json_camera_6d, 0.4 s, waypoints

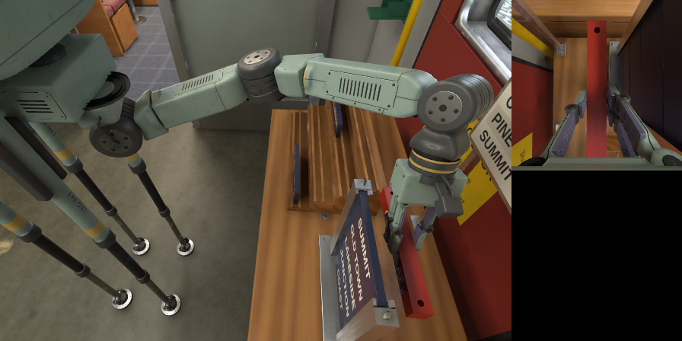R 264 122 493, 0 86 51, -99 -6 10, 29. Base. Camera 652, -4 -64 -77
{"arm": {"position": [0.264, 0.122, 0.493], "rotation": [-0.112, 0.503, -0.857, -0.994, -0.055, 0.097], "gripper": 0.029}, "base": [0.000, 0.000, 0.000]}

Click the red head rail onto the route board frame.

{"arm": {"position": [0.216, 0.050, 0.380], "rotation": [-0.112, 0.503, -0.857, -0.994, -0.055, 0.098], "gripper": 0.000}, "base": [0.000, 0.000, 0.000]}
